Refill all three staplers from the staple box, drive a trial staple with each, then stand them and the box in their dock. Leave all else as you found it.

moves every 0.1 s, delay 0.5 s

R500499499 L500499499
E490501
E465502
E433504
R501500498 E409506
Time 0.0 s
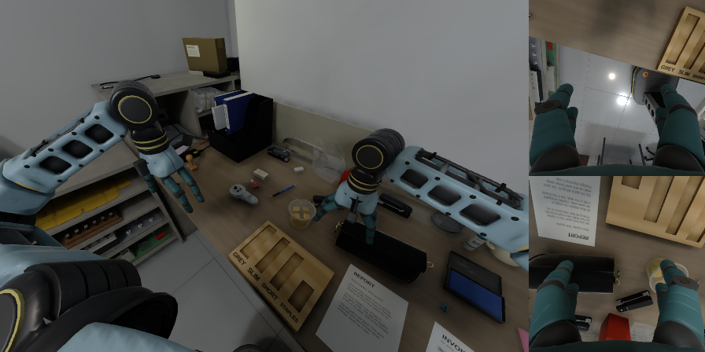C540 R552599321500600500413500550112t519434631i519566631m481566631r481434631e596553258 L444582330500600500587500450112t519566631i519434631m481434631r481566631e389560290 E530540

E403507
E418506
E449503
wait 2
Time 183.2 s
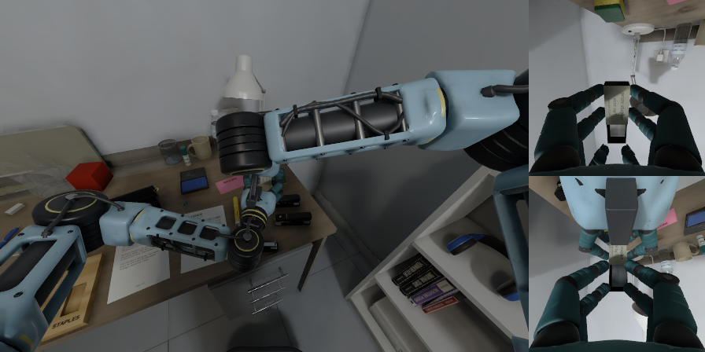C542 R501572338513570571402499518018t518483631i519517631m481517631r481482631e569518291 L502587345519506598402499519029t519522631i519477631m481478631r481523631e417570296 E500542

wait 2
R501499501502500499500 L500499500502500500500
R501500502504500498500 L500500501504500499500
R501500504507500498500 L501500503507500499500
R501501504509500498500 L501500504509500498500
R501501503511501498500 L502499505511500498500
R501502501512500498500 L501499506512500498500
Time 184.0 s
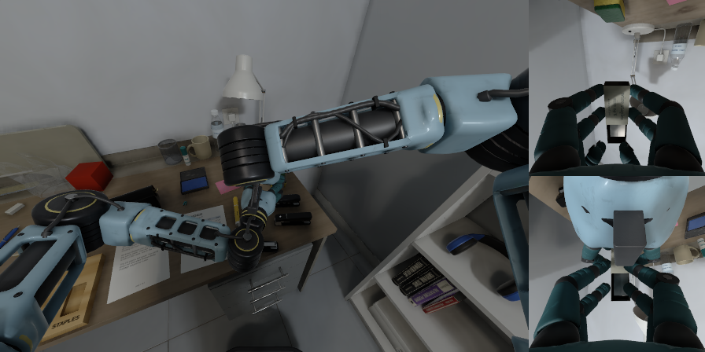C542 R502574337513569571402500518018t518483631i519517631m481517631r481482631e569519291 L502587345519505598402499519029t519522631i519477631m481478631r481523631e417570296 E500542

R500501500511500498500 L501498505511500498500e506501502
R500501500509500498500 L501499503509500498500e506501502
R500501500507500498500 L501498502507500499500
R501501499505500499500 L501499502505500499500
hold
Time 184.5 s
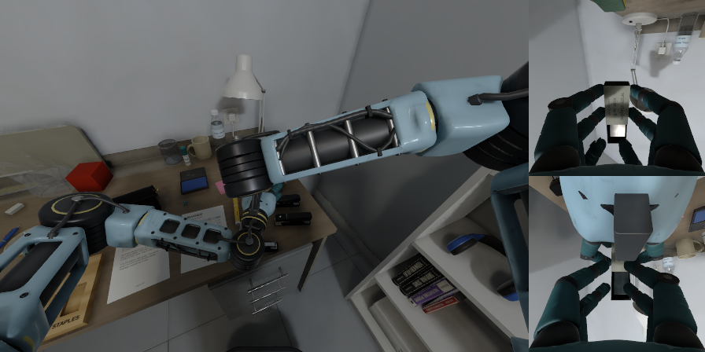C542 R502574339515560578402500519018t518483631i519517631m481517631r481482631e566518291 L502587347519494598402499519029t519522631i519477631m481478631r481523631e418572296 E500542

hold
hold
hold
hold
hold
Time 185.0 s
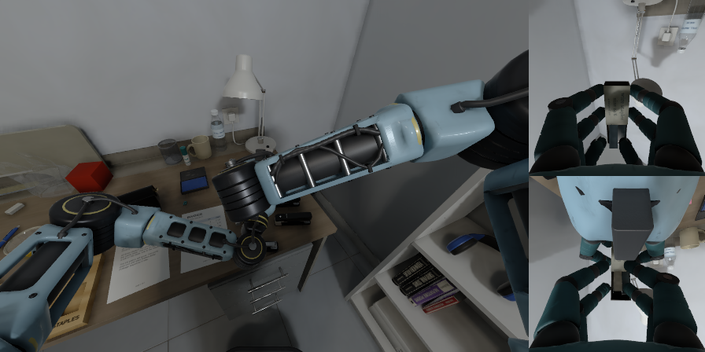C542 R502574340516550585402501519018t518483631i519517631m481517631r481482631e564518291 L502586349518482597402499519029t519522631i519477631m481478631r481523631e420572297 E500542

hold
Rm500496500r500504500
Li499509498m499508498r499491498
Rm500496500r500505500
Rm500495500r500505500
Rm500495500r500505500
Rr500506499
Rm500494499r500507498
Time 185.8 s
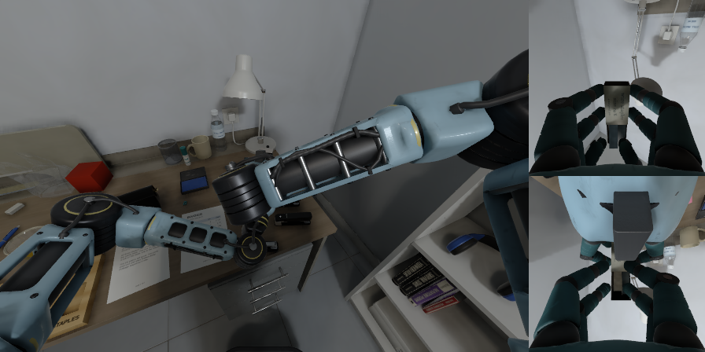C542 R502574340516550585402500519018t518483631i519517631m481515631r481485631e564518291 L502586349518481597402499519029t519522631i519477631m481478631r481523631e420572297 E500542

hold
Rr500506498
hold
hold
R500498499498500500500 L500499498498500501500
R500497498495500501500 L499500496496500501500
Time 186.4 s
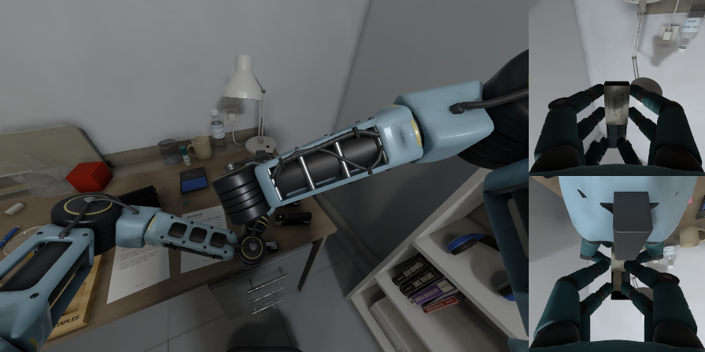C542 R502574340516550585402500519018t518483631i519517631m481513632r481488632e564518291 L502586349518481597402499519029t519522631i519477631m481478631r481522631e420572297 E500542

R500495498490500502500 L499500493490500502500
R500494498484500503500 L498500490484500503500
R500493498479500504500 L498499487479500504500
R500493498476500505500 L498499486476500505500
R500493499476500505500 L498498486476500505500
R501494500477500505500e506505502 L499498486477500504500e496487501
R501494500480500504500e503504502 L499497487480500504500
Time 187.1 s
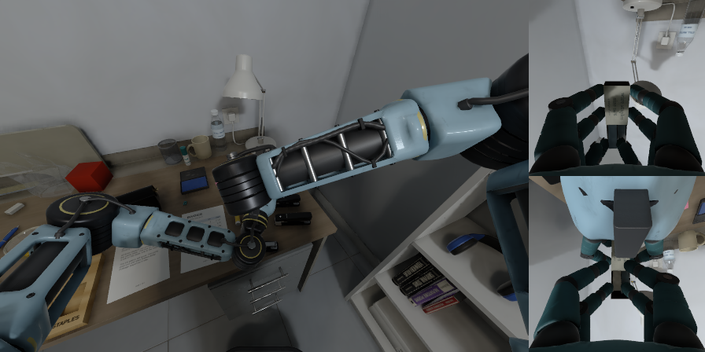C542 R502573339516559579402501519018t518483631i519517631m481513633r481488632e566518291 L502587348518492598402499518029t519522631i519477631m481478631r481522631e418571296 E500542

R500492500484500503500 L499497489483500503500
R500490499488500502500 L499497492488500502500
R500488499491500502500 L499497494491500502500
R500487499
R500486498 L499500498
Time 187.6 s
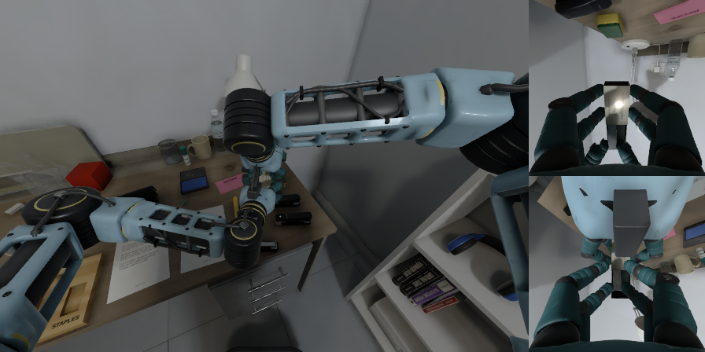C542 R502571339511584554402501519018t518483631i519517631m481513633r481488632e570520292 L501587342518527595402499519029t519522631i519477631m481478631r481522631e415566296 E500542

R502479495499501500500 L494506500499501500500
R506473492496504501500 L486511502
R522477489488513506500 L471506503499503500500
R539486487478522510500 L458498504498505501500
R552495486471528514500e537512497 L452491510498506501500
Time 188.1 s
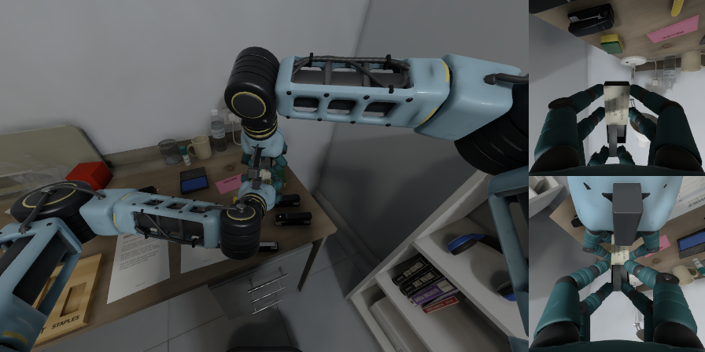C542 R502566338508590543402500519018t518483631i519517631m481513633r481488632e570521292 L500587340517539590402499519029t519522631i519477631m481478631r481522631e415564296 E500542

R555501485468531516500e541517496 L451489517498506501500
R547512484469532518500e543524495 L449487519498506501500
R534525484470532521500e543532495 L445485517498506501500
R518540484472532524500e544539493 L440484511498506501500
R506551484475532527500e545545489 L437484505498505501500
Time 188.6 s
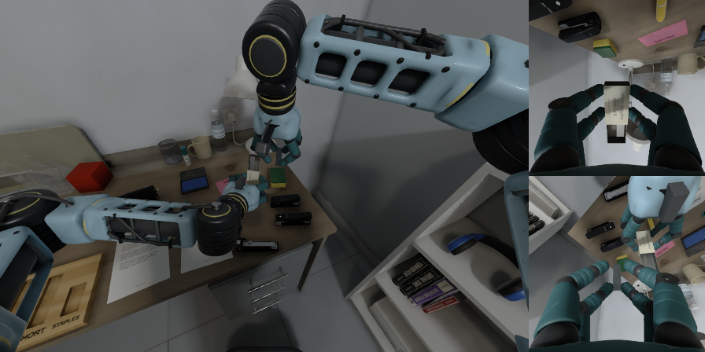C542 R513559334506598521408497539018t518482631i519517631m481513633r481488632e578521291 L488588342522541588403499524029t519522631i519477631m481478631r481522631e400563288 E500542

R500558484478532529500e548550481 L436483497497505501500
R498560483480532532500e549552472 L437483490497505501500
R497561483484532534500e549551461 L440483483498506500500
R497561482488532535500e546548453 L444485479498506500500
R497560482491531534500e538542450 L454488478499505500500
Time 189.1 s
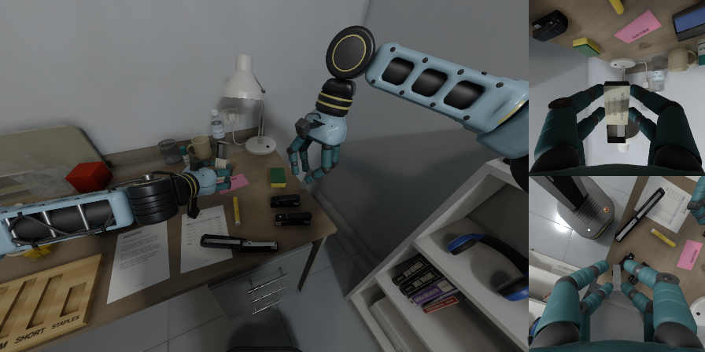C542 R525573326468593481442497581018t518482631i519517631m481513633r481488632e597535287 L461582348530545584406498534029t519522631i519477631m481478631r481522631e380556265 E500542

R497557484493528531500 L465491481499504501500i499509497m499508498r499491497
R499552489495521521500 L480494487
R500547494497512512500
R501541497
R500533498500502502500
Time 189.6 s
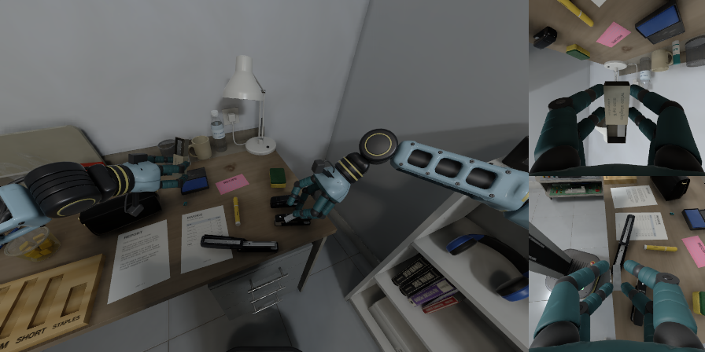C542 R522598319421560490486497599018t518482631i519517631m481513633r481488632e617555272 L436576341536548580409499542029t519522631i519477631m481478631r481522631e373554236 E500542

R500521498 L500500499
hold
hold
hold
hold
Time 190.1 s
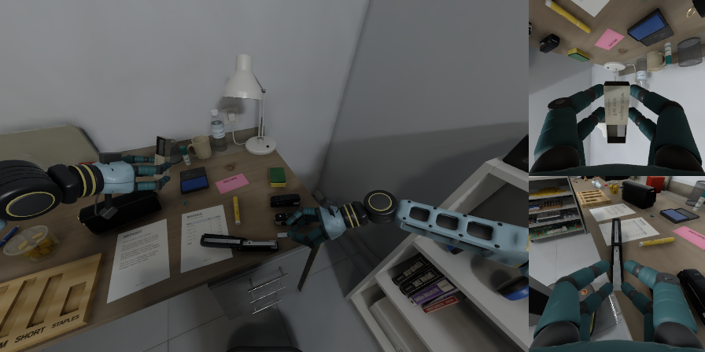C542 R521616318412547501501500600018t518482631i519517631m481513633r481488632e620565265 L433574339537549579410499543029t519522631i519477631m481478631r481522631e373555230 E500542

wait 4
R490501499
R480502499
R472502499
R470502499
R471502499
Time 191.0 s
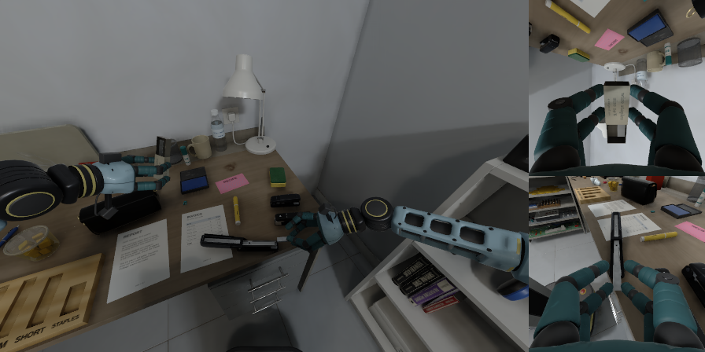C542 R521618318412547501501500600018t518482631i519517631m481513633r481488632e620566265 L433575339537549579410499543029t519522631i519477631m481478631r481522631e373555230 E500542

R474503499
R481505499
R488506499
R495507499e495500506
R499506499e498498503
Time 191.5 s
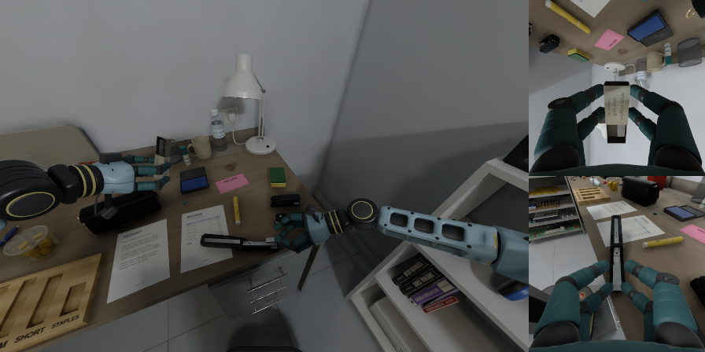C542 R509619318412547501501500600018t518482631i519517631m481513633r481488632e616568272 L433575339537549579410499543029t519522631i519477631m481478631r481522631e373555230 E500542

R500505499e498500502
R500505499e498503501
R500505499
R501504499
R501503499
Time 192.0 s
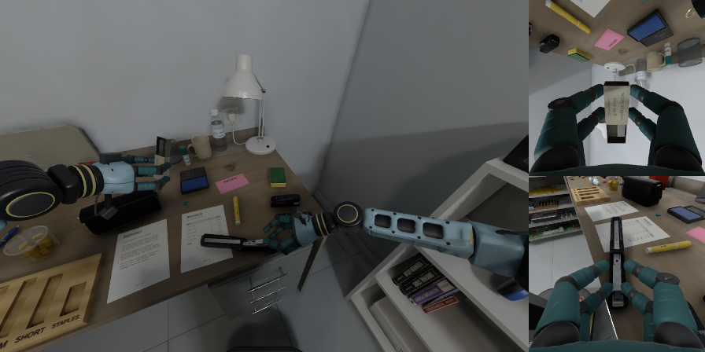C542 R505622317412547501501500600018t518482631i519517631m481513633r481488632e613570276 L433575339537549579410499543029t519522631i519477631m481478631r481522631e373555230 E500542

hold
hold
hold
Rm500495499r500504499
Rm500498500r500501500
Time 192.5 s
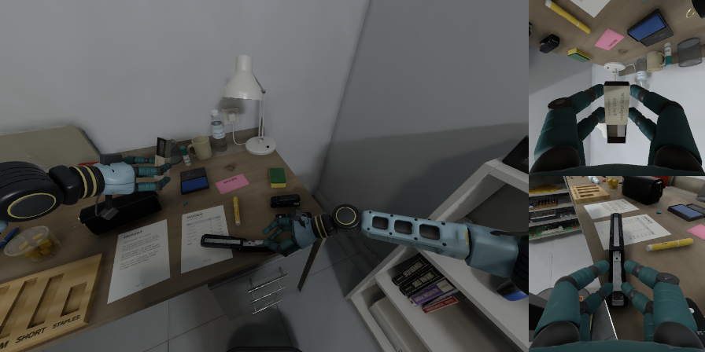C542 R505624318412547501501500600018t518482631i519517631m481513633r481488632e612571276 L433575339537549579410499543029t519522631i519477631m481478631r481522631e373555230 E500542

Rt500499500i500501500m500501500r500499500
Rt500496500i500504500m500503500r500497500
Rt500497500i500503500m500504499r500496499
Rt500499500
Rt500501500i500501500r500498500
Rm500505499r500494500
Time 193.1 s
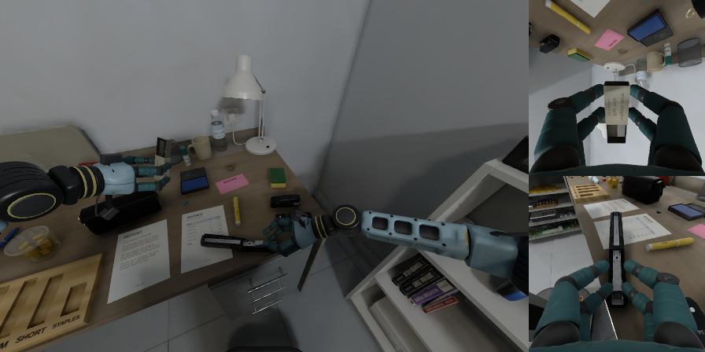C542 R505624318412547501501500600019t518482631i519517631m481514633r481487632e612571276 L433575339537549579410499543029t519522631i519477631m481478631r481522631e373555230 E500542

Rm500504499r500496500
Rm500502499
hold
Rm500499500
hold
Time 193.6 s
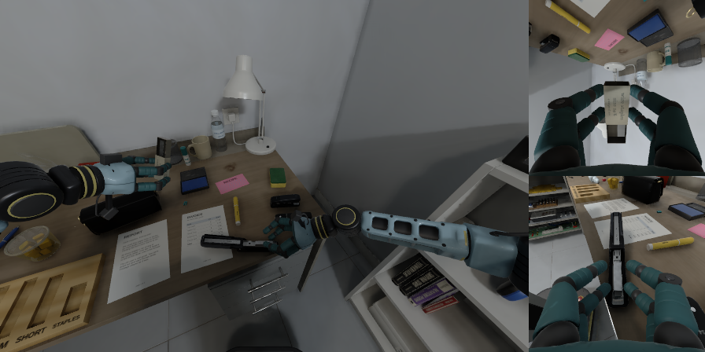C542 R505624317412547501501500600024t518480631i519520631m481519632r481482632e612571276 L433575339537549579410499543029t519522631i519477631m481478631r481522631e373555230 E500542

hold
R494497501
R488494502
R486494504
R488496504
R493499503
R497501502
hold
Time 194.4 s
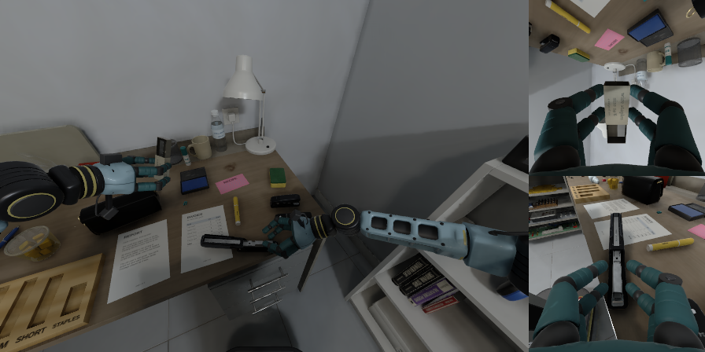C542 R503624318412547501501500600024t518481631i519520631m481520631r481479632e611571277 L433575339537549579410499543029t519522631i519477631m481478631r481522631e373555230 E500542

R500500501
R501499501
R501499501
R501500501
hold
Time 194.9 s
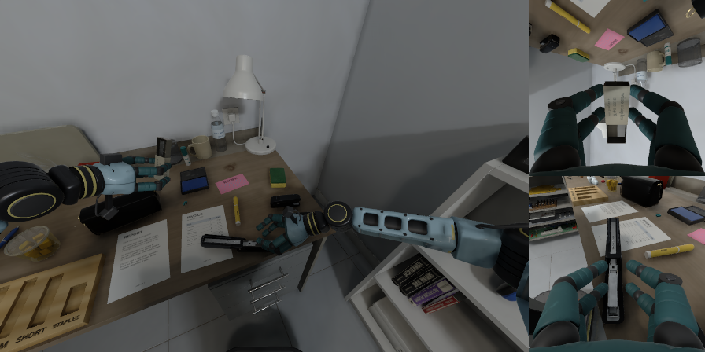C542 R500623320412547501501500600024t518481631i519520631m481520631r481479632e609571279 L433575339537549579410499543029t519522631i519477631m481478631r481522631e373555230 E500542

hold
hold
Rt500499500r500501499
R500499499
hold
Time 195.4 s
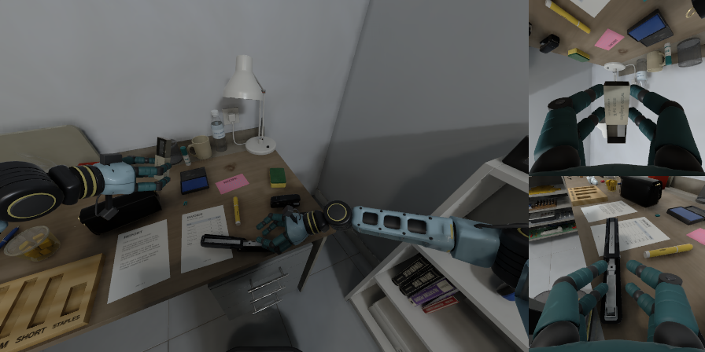C542 R500623320412547501501500600025t518480631i519520631m481520631r481480631e609571280 L433575339537549579410499543029t519522631i519477631m481478631r481522631e373555230 E500542

hold
hold
R501498497
R501497495
R501496494
R500496494
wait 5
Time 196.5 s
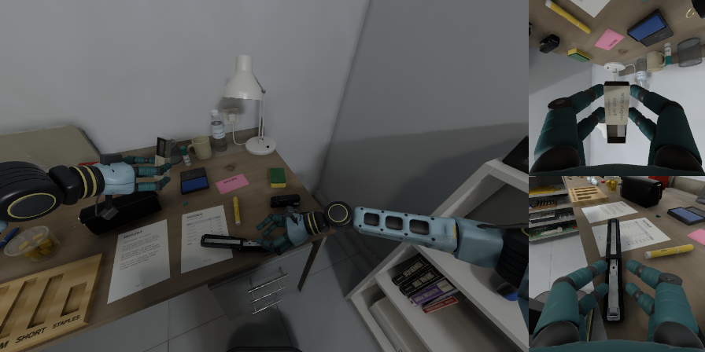C542 R500622319412547501501500600025t518480631i519520631m481520631r481480631e609570279 L433575339537549579410499543029t519522631i519477631m481478631r481522631e373555230 E500542

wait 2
R497491499500500498500t500492500i500508499m500509499r500491500
R492483499500500495500
R478482498500500489500i500507500m500507500
R465487498500500484500e462448540
R456492498500499479500t500499500e441435545
R453494499500499477500e426432540
R453495499500500476500e417436529
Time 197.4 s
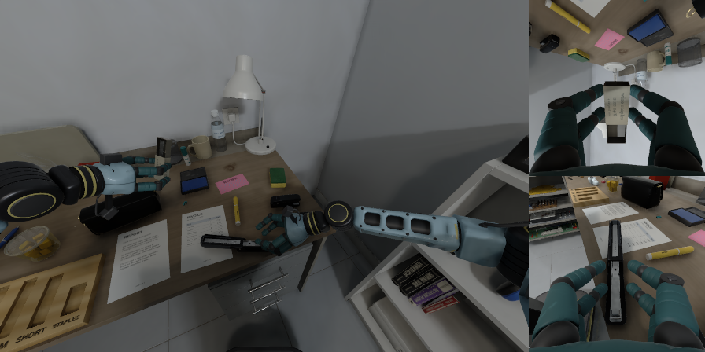C542 R499620318413549501501500600036t518474631i519526631m481526631r481475631e609567280 L433575339537549579410499543029t519522631i519477631m481478631r481522631e373555230 E500542

R453495499501500476500
R453495499501500476500
R452495498501500476500
R453496498500500478500
R456499497500500480500
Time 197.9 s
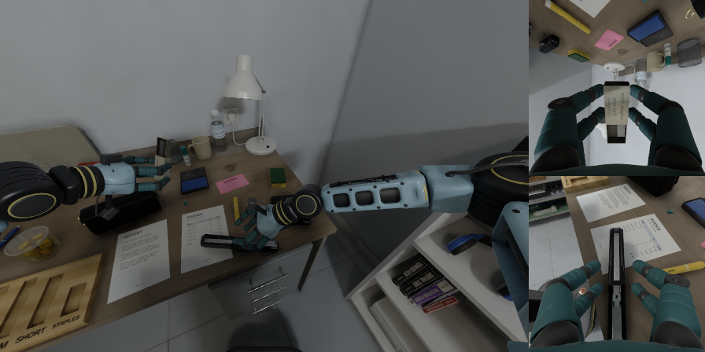C542 R481616318430572500500500600041t518471631i519529631m481529631r481472631e585542297 L433575339537549579410499543029t519522631i519477631m481478631r481522631e373555230 E500542

R467508497500500486500e444507493
R477517496501500492500
R487522497e478519500
R492522498e489522503
R496516499
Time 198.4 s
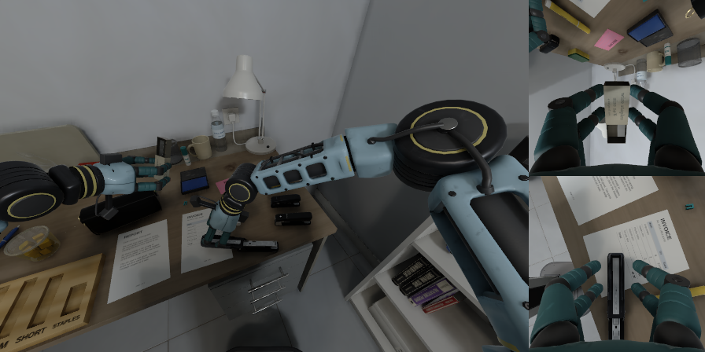C542 R460616318462592499500501600041t518471631i519529631m481529631r481472631e551533298 L433575339537549579410499543029t519522631i519477631m481478631r481522631e374555230 E500542

hold
R501502499500500500500
hold
R501499499
hold
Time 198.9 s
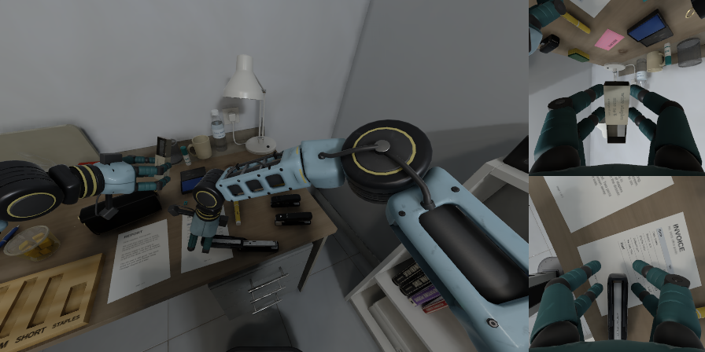C542 R454624318466594500500500600041t518471631i519529631m481529631r481472631e540539298 L433575339537549579410499543029t519522631i519477631m481478631r481522631e373555230 E500542

hold
Rm500495500r500504501
hold
Rm500495500r500504501
Rm500495500r500505500
Rm500495500r500506500
Rm500495500r500506500
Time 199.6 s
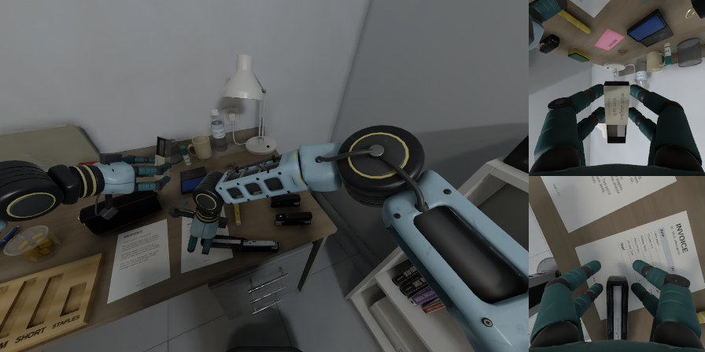C542 R454624318466594500500500600041t518471631i519529631m481527631r481473631e540540298 L433575339537549579410499543029t519522631i519477631m481478631r481522631e374555230 E500542

Rm500495500r500506499
Rm500495500r500507499
hold
Rm500494499
Rm500494499
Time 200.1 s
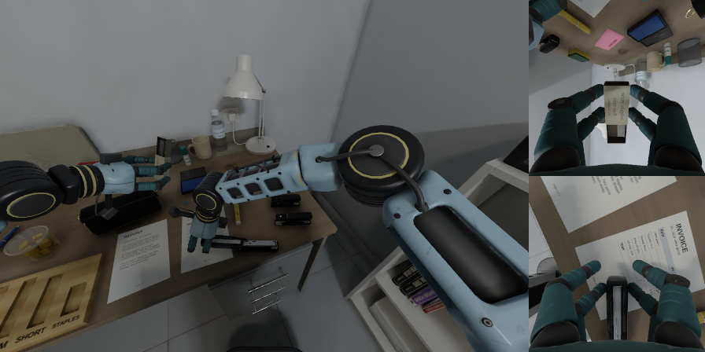C542 R454624318466594500499500600041t518471631i519529631m481522632r481479632e540540298 L433575339537549579410499543029t519522631i519477631m481478631r481522631e374555230 E500542

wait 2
R502496499500500502500
R502492499500500505500
R504486499500500508500
R506480499500500511500
R510475500500500514500
R514471500500500517500
R520468499500500520500
R526467499500500521500
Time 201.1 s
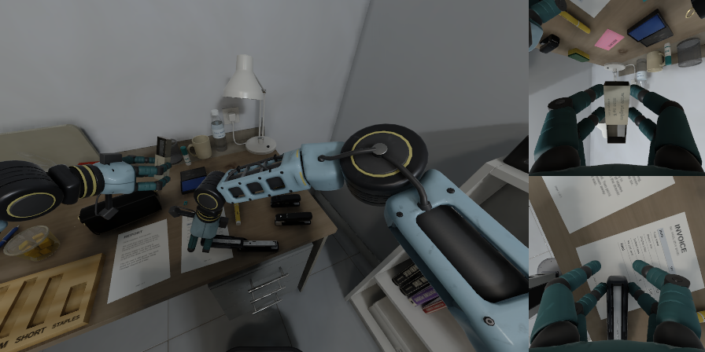C542 R455622318463593500500500600041t518471631i519529631m481522633r481479632e543539298 L433575339537549579410499543029t519522631i519477631m481478631r481522631e374555230 E500542

R532469499500500523500e566509497
R536472499499500523500e569518493
R539478499499500517500
R541482499
R542490499500499503500
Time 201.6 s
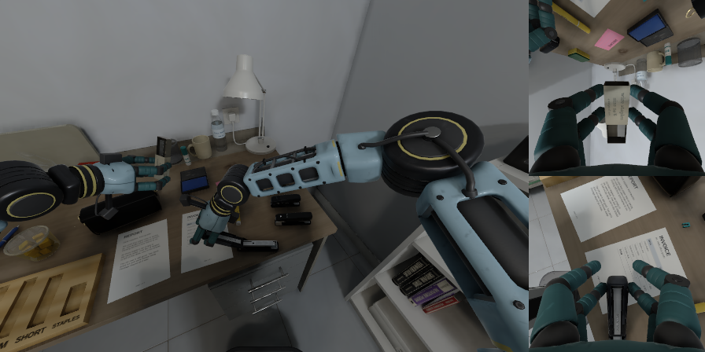C542 R460611318442582500500500600041t518471631i519529631m481522633r481479633e563536300 L433575339537549579410499543029t519522631i519477631m481478631r481522631e374555230 E500542

R542495499
R542502499
R542507499
R540513499
R537518499e525515483
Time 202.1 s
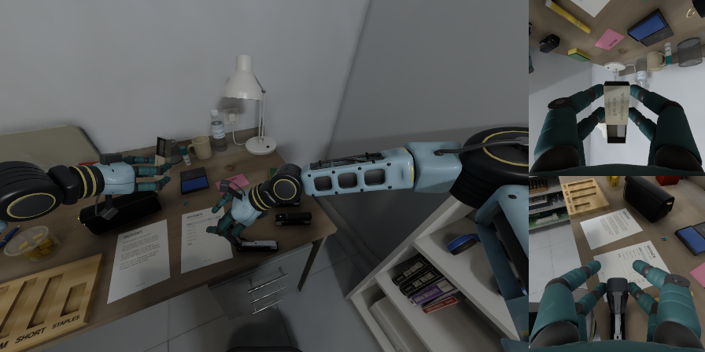C542 R475600318424565500500500600041t518471631i519529631m481522633r481479632e588541295 L433575339537549579410499543029t519522631i519477631m481478631r481522631e373555230 E500542

R532523500e520514485
R528526499
R523527499
R518527499
R513526499
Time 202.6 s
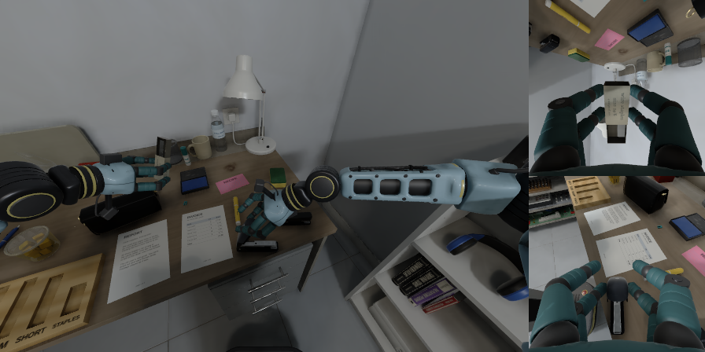C542 R492602318423564500500500600041t518471631i519529631m481522633r481479632e603548287 L433575339537549579410499543029t519522631i519477631m481478631r481522631e373555230 E500542

R509523499
R506518499
R504515500
R503511500
R502508499
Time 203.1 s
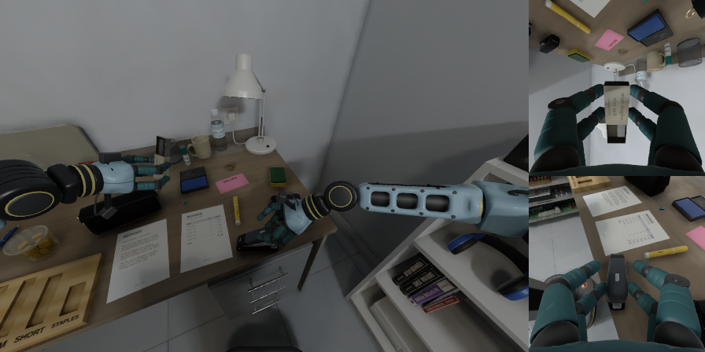C542 R503613318423564500500500600041t518471631i519529631m481522633r481479632e609554282 L433574339537549579410499543029t519522631i519477631m481478631r481522631e373555230 E500542

R501504499
hold
hold
hold
Rm500497499r500503499
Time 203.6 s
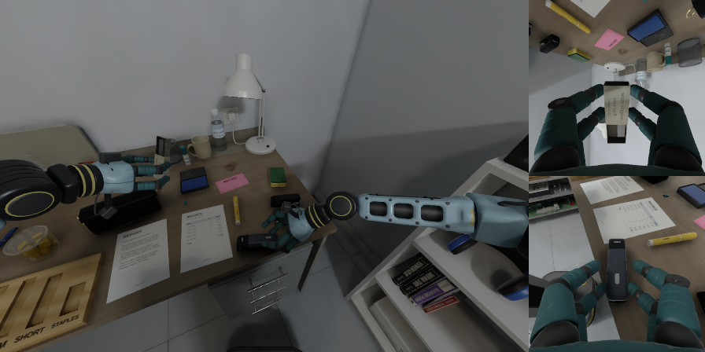C542 R505620318424565500499500600041t518471631i519529631m481522633r481479632e609558282 L433574339537549579410499543029t519522631i519477631m481478631r481522631e373555230 E500542

Rm500501500r500501500
Rr500499500
Rt500503500i500498500
hold
R501498499t500502500
R502495499
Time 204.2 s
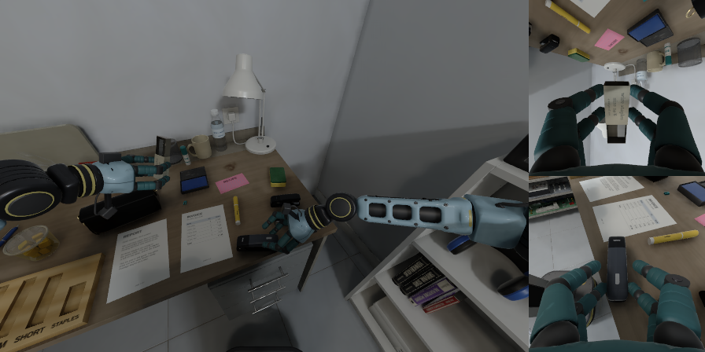C542 R505621318424565500499500600041t518471631i519529631m481523633r481479632e609558282 L433574339537549579410499543029t519522631i519477631m481478631r481522631e373555230 E500542

R503491499
R504487499
R505485499e503491497
R504486499m500505499r500495499
Rr500494499
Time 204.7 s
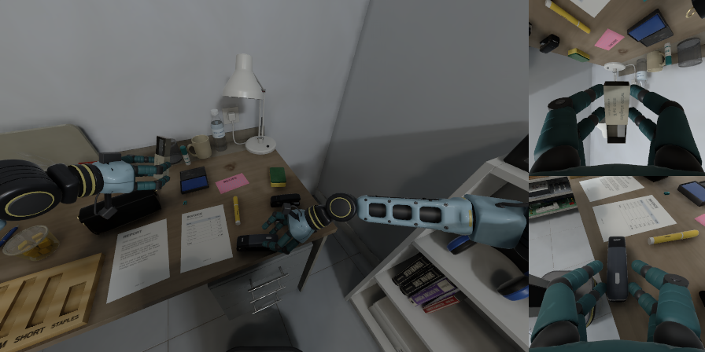C542 R505620318424565500500500600037t518474631i519527631m481523633r481478633e609558282 L433574339537549579410499543029t519522631i519477631m481478631r481522631e373555230 E500542

Rm500503499r500496499
hold
hold
R503485500t500505500i500495500m500493499r500506499 L512503496497509502500
R506470502r500506500 L523508492494518505500
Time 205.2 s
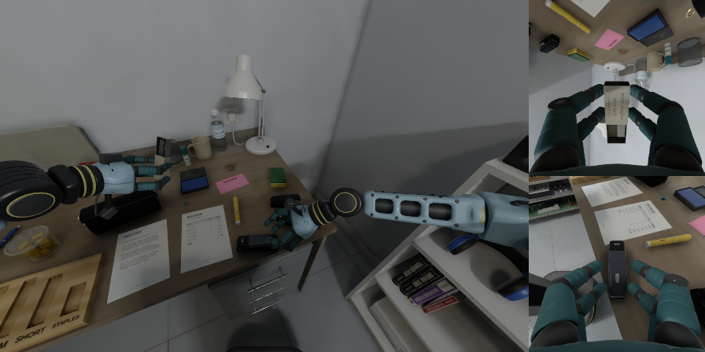C542 R507616318424565500500500600037t518474631i519527631m481526632r481475632e610555280 L433575339537549579410499543029t519522631i519477631m481478631r481522631e373555230 E500542

R505453505500500501500t500504500i500495500 L535512488491527507500
R503442507t500504500i500495500m500495500r500505500 L542514486490532509500
R501436508500501501500t500504500i500495500m500496500r500505500e502478495 L546516484490535510500
R499434508500501501500t500504499i500494498m500494498r500507498e498476498 L548516484490536511500
R497437508t500502500i500498500m500499500r500502500e497479500 L548516484491536512500
R494443507500500502500t500505499i500492498m500492498r500508498e494482503 L549516484493536513500
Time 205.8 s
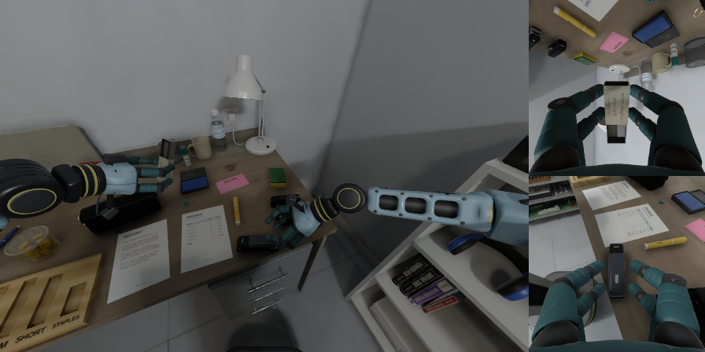C542 R508610318424565500500500600029t518478631i519523631m481522631r481478631e612552278 L438577337545554571416498554029t519522631i519477631m481478631r481522631e373554234 E500542

R487459505t500499501i500501501m500501501r500499501e490485508 L549516484495536514500
R480475503t500499501i500501501 L547516485496535514500
R476488501i500503501r500496501 L540513487496529512500e528493550
R476494499 L531510489497522509500
R483497498 L518505493499513505500
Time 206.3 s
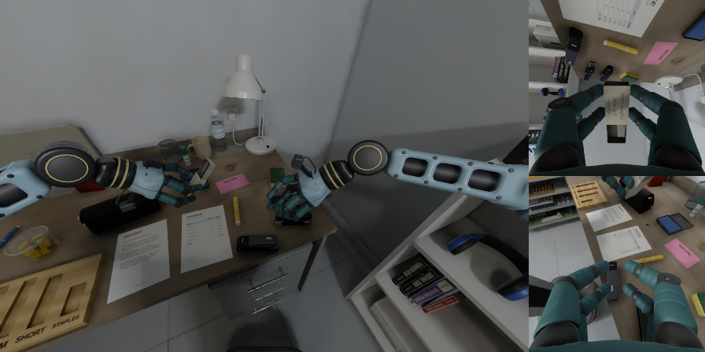C542 R507580323423564501501500600016t518484630i519516630m481515630r481485630e612543277 L460585329563572529460498592029t519522631i519477631m481478631r481522631e376553255 E500542

L508502496
hold
R500500499 L501500499500500500500
hold
hold
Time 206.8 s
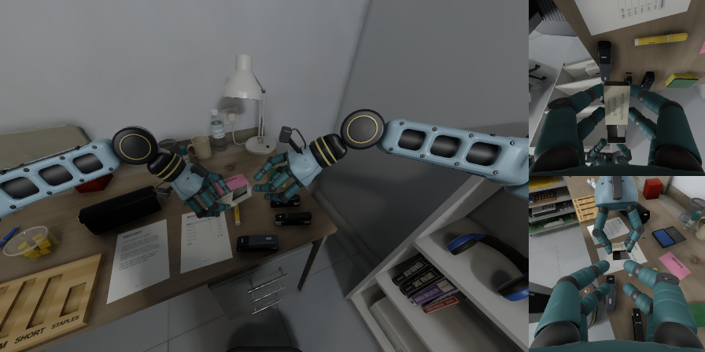C542 R499573323422563500501500600018t518483631i519517631m481517631r481483631e606539282 L475590324556583501498500600029t519522631i519477631m481478631r481522631e386551274 E500542

L500499499
hold
hold
hold
R492504499t500506500i500495500m500495500r500505500
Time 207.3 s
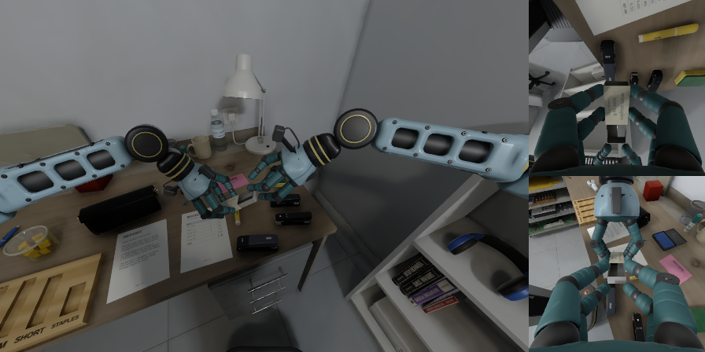C542 R497573323422563501501500600018t518483631i519517631m481517631r481483631e605539282 L477591323556583499501500600029t519522631i519477631m481478631r481522631e387551275 E500542

R484509499
R478512498t500506500i500495500m500495500r500505500e484496513
R476513499t500502499i500498499m500498499r500502499
R478512498t500505498i500492497m500492497r500508497
R481511499t500510496i500485494m500485494r500515494
R486508499t500514494i500479490m500479490r500521490
R490506499t500511494
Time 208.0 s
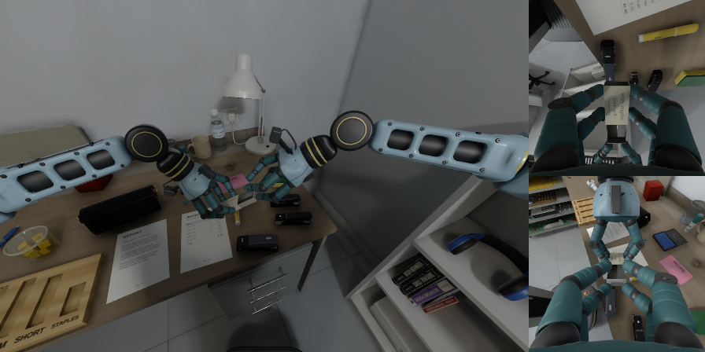C542 R493576323422563500501500600008t518489631i519513631m481513631r481487631e602539285 L476591323556583499501500600029t519522631i519477631m481478631r481522631e387551275 E500542

Rt500496502i500504503m500504503r500496503
Rt500495502i500505503m500505503
R499500499r500496502
hold
R500500499i500501500
